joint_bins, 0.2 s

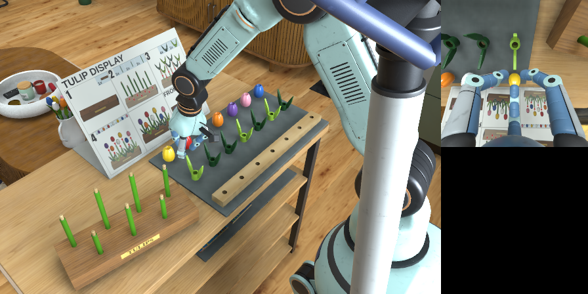R joints -8 20 112 -7 27 -46, 470 60 104, 19 -1 -98, 50 86 9, 24, tips 0 -20 146, 17 10 146, -17 10 146. Torso joints 216. Base. Camera -118 590 833, 48 -55 -68, -76 -65 0

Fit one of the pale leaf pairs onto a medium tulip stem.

128 130 128 127 126 129 43 128 128 128 128 128 128 128 128 128 128 128 128 128
